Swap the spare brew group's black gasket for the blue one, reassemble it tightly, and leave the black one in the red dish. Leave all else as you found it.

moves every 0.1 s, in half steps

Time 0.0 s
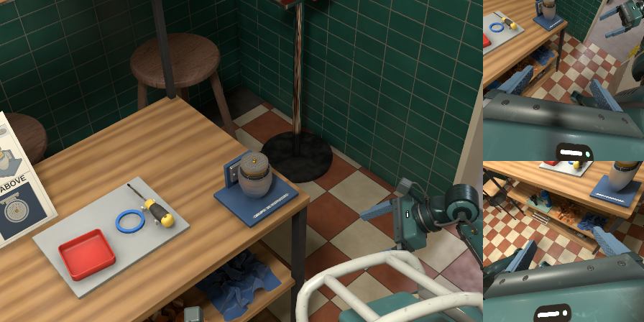C543 R556753456420559512512497599110e639780424 L488727385524559577594504467110e428746312

hold
R500498500 L500498500
R500490500e500490500 L500490500e500490500
R500480500e500480500 L500480500e500480500
R500470500e500470497 L500470500e500470500
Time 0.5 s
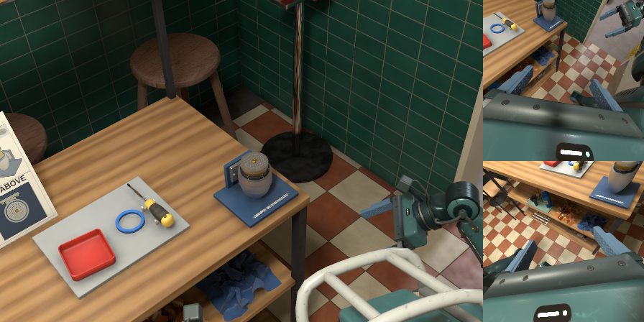C543 R556751456420559512512497599110e639778424 L488725385524559577594504467110e428743312

R500462500e500462497 L500462500e500462500
R500456500e500456500 L500454500e500454500
R500448500e500452508 L500448500e500450503
R500448500e500452508 L500450500e499452504
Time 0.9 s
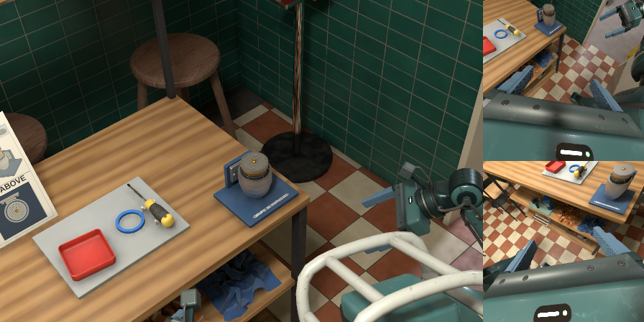C543 R556741456420559512512497599110e639768425 L488715385524559577594504467110e428733312

R500456500e500456503 L500456500e500458500
R500460500e501460499 L500460500e500458500
R500460500e500460500 L500460500e500458500
R500462500e500462500 L500462500e500462500
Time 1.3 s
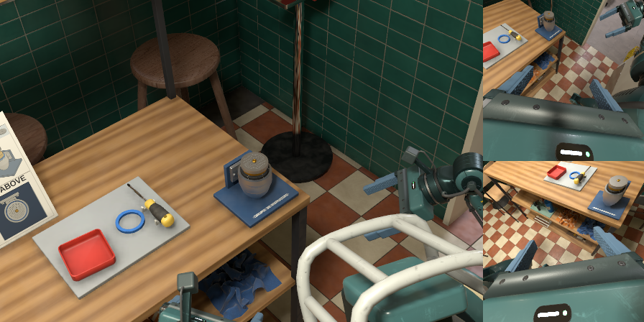C543 R556731456420559512513497599110e639759425 L488705385524559577594504467110e428724313

R500462500e500462500 L500462500e500462500
R500464500e500462497 L500462500e500464500
R500460500e500460500 L500460500e500460500
R500460500e500460500 L500460500e500460500
